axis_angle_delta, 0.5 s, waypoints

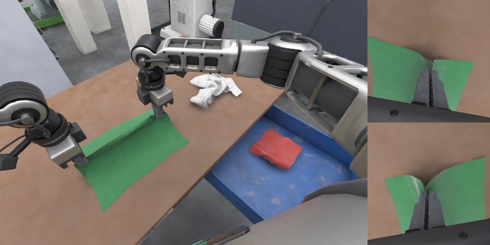R 479 -64 915, -1 1 -100, -93 -37 0, 2. L 386 165 915, 0 0 -100, 93 37 0, 2. Base. Head -19 52. Camera 111 -24 1331, 58 -20 -79, -32 -95 0

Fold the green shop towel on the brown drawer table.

right position: 7.1 2.8 7.5; rotation: -0.37 -0.93 0.07 0.4; gripper: 0.3
left position: 7.1 2.9 7.5; rotation: 0.78 0.62 0.09 0.1; gripper: 0.0
head: 0.1 0.0
